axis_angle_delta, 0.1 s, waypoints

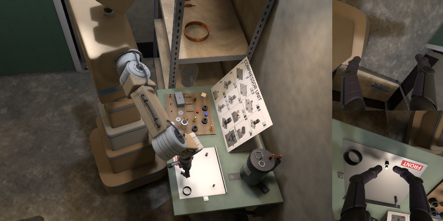R 157 -519 848, 0 0 -100, -1 100 0, 24, tips 0 -21 146, 0 20 147. L -72 401 620, -13 10 -99, -33 93 14, 126, tips 0 75 146, 0 -74 147. Base. Camera -159 -961 2181, 23 49 -84, 93 -37 4

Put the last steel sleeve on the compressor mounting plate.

right position: 0.4 1.6 1.3; rotation: -0.04 0.21 -0.98 0.8; gripper: 2.6; thumb: 0.0 -0.1 0.0; index: 0.0 0.1 0.0
left position: 0.0 0.1 0.0; rotation: -0.97 0.25 0.01 0.1
base: 0.0 0.0 0.0
